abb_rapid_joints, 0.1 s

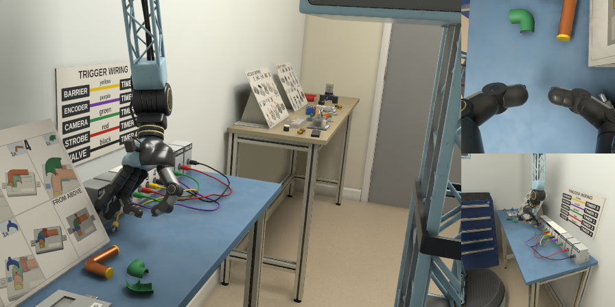R joints 5 78 -12 103 -112 -41 108, 519 -24 925, -20 47 -86, 97 -3 -25, 23, tips 0 -24 158, 30 122 160, 0 22 160, -30 125 157. Torso joints 914. Camera 48 921 1350, 28 -93 -25, -95 -30 6
MoveAbsJ [5.3,78.3,-12.3,103.1,-112.1,-41.2,107.6], vmax, fine, tool0;
g_MoveTo 23.0;
Set_thumb [0.0,-24.1,157.6];
Set_index [30.3,121.7,159.7];
Set_middle [0.0,22.2,160.2];
Set_ring [-30.3,124.6,156.7];
Set_torso [914.2];

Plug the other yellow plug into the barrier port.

MoveAbsJ [6.1,79.7,-11.9,102.6,-111.1,-40.5,106.0], vmax, fine, tool0;
g_MoveTo 23.2;
Set_thumb [0.0,-24.7,157.7];
Set_index [30.3,125.8,155.6];
